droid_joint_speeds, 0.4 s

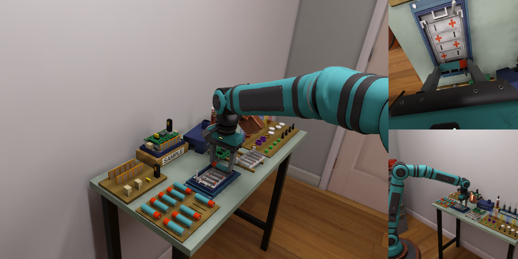R joints 20 10 102 0 67 61, 699 -238 827, 1 0 -100, 99 15 1, 63. Camera 201 407 1348, 63 -64 -45, -69 -72 6

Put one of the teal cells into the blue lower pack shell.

[0.02, -0.04, 0.09, 0.06, -0.17, -0.05, 0.45]
